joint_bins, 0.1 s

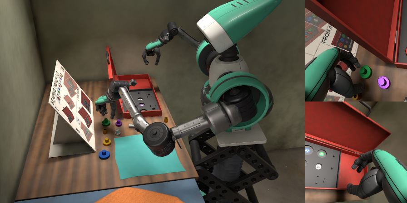R joints -23 57 60 137 67 -93 25, 361 -418 205, 0 -1 -100, 98 -18 0, 36, tips 15 21 125, 24 72 126, 6 72 125, -10 40 66, -21 40 59. L joints 71 14 -67 86 46 -68 26, 556 -88 68, -1 0 -100, -78 62 0, 35, tips 15 -21 124, 23 -72 125, 6 -72 125, -10 -40 66, -21 -39 60. Torso joints 220. Base. Camera 337 1019 810, 1 -86 -51, -100 -2 3

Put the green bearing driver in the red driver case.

128 128 128 128 128 128 128 95 128 128 128 128 128 128 128 128 128 128 128 128 128 128 128 129 125 128 121 129 129 125 94 128 128 128 128 128 128 128 128 128 128 128 128 128 128 128 128 128 128 128
